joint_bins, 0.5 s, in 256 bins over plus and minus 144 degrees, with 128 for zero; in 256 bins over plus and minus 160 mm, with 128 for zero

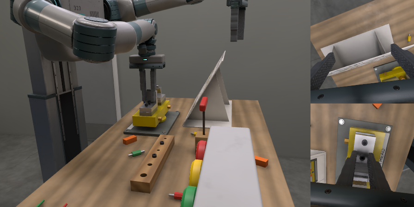R joints 75 22 -88 125 -104 95 1, 429 -36 128, 0 0 -100, -98 -20 0, 25. L joints 102 31 -92 76 99 -97 46, 706 219 338, 0 0 -100, 0 -100 0, 128. Torso joints 777. Base. Camera 915 -899 387, -45 85 -27, 89 46 -4

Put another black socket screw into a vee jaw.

128 139 130 122 129 125 114 76 128 128 128 128 128 128 128 255 128 128 128 128
